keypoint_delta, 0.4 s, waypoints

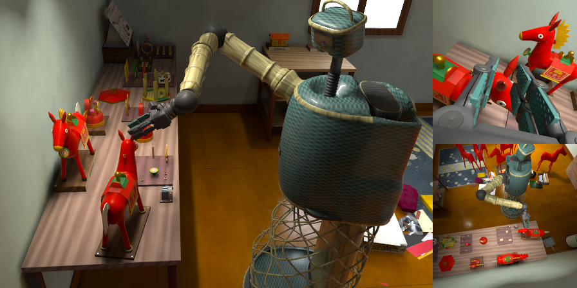R -281 768 1267, -85 51 -10, -17 -9 98, 30. Base. Camera 1153, 2 54 84, 100 -4 0

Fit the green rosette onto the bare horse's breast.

R542468537528516448494506509 B500500500
